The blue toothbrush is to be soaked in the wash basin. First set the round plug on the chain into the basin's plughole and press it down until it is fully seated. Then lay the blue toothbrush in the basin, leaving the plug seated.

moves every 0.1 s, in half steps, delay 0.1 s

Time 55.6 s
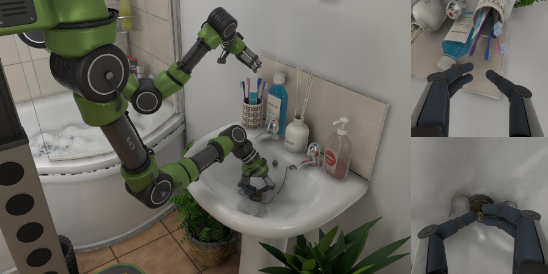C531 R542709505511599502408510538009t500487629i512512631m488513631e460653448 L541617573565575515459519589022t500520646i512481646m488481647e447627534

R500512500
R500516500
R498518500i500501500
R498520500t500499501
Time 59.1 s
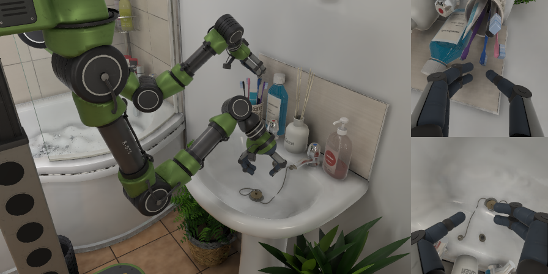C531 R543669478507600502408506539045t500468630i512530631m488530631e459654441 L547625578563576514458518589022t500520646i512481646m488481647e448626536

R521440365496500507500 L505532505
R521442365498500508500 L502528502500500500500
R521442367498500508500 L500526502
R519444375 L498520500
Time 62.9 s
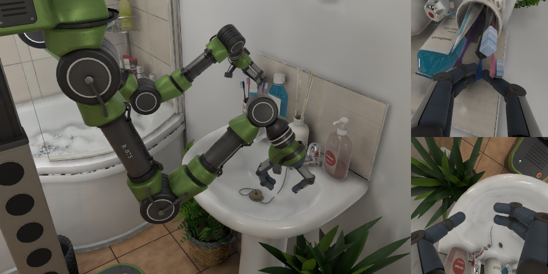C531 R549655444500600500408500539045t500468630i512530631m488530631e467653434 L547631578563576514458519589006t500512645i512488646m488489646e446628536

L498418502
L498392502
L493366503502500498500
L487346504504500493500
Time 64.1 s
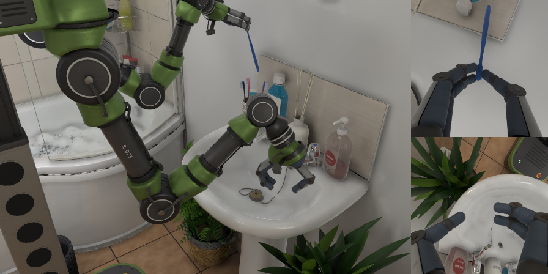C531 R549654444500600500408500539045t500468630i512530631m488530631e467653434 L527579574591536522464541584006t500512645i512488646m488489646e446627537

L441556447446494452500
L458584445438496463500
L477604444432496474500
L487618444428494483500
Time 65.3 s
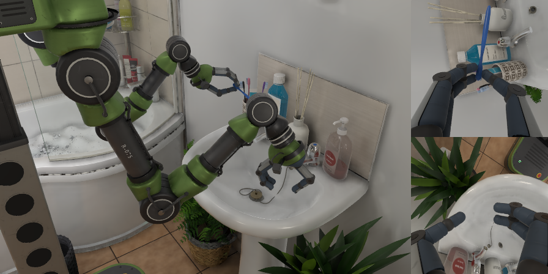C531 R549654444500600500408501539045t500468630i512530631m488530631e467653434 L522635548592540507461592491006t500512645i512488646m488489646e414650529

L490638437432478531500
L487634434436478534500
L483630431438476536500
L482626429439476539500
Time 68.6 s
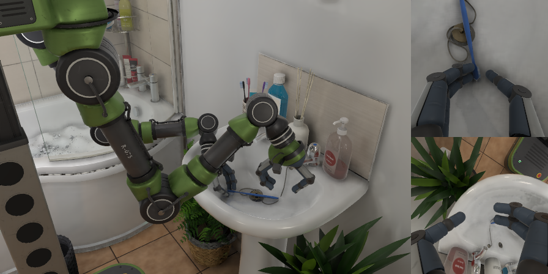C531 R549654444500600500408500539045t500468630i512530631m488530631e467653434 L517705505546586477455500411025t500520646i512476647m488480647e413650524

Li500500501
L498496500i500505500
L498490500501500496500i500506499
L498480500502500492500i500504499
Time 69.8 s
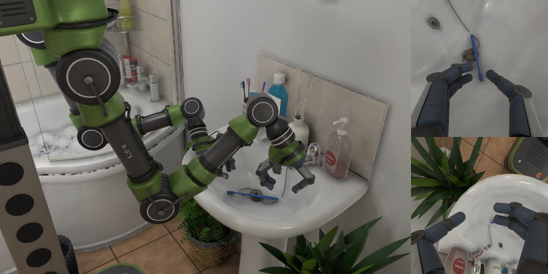C531 R549655444500600500408500539045t500468630i512530631m488530631e467653434 L512676506570569481458517411023t500520646i512480647m488480647e399655522

L433382511505496466500
L437400510504496472500
L451426509502496478500
L470456506
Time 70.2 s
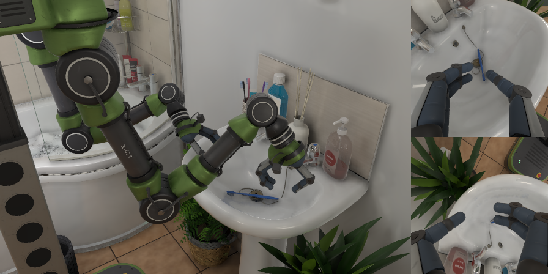C531 R549654444500600500408500539045t500468630i512530631m488530631e467653434 L504662507579559483463524410023t500520646i512480647m488480647e387656521

hold
L494492501
hold
hold
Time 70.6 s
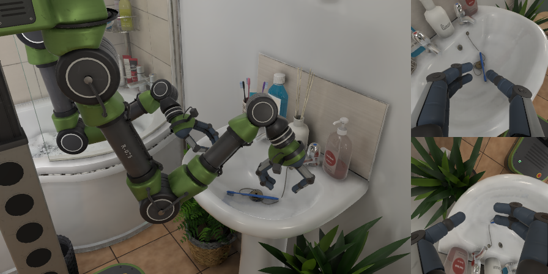C531 R549654444500600500408500539045t500468630i512530631m488530631e467653434 L503660508581557484464525410023t500520646i512480647m488480647e385657521

hold
hold
hold
hold
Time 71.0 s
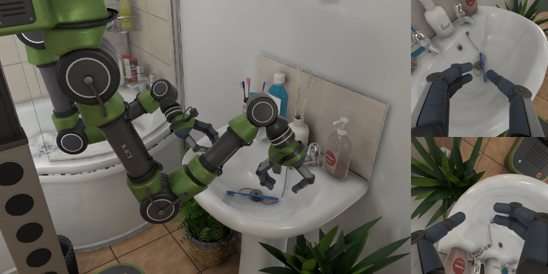C531 R549654444500600500408501539045t500468630i512530631m488530631e467653434 L503660508581557484464525410023t500520646i512480647m488480647e385657521

hold
hold
hold
hold
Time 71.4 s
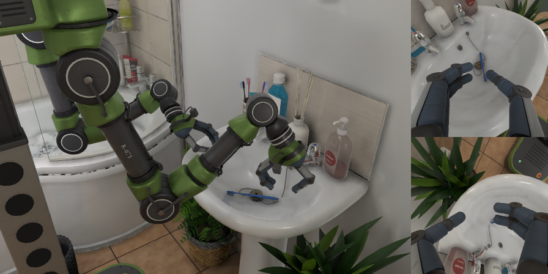C531 R549654444500600500408500539045t500468630i512530631m488530631e467653434 L503660508581557484464525410023t500520646i512480647m488480647e385657521

done
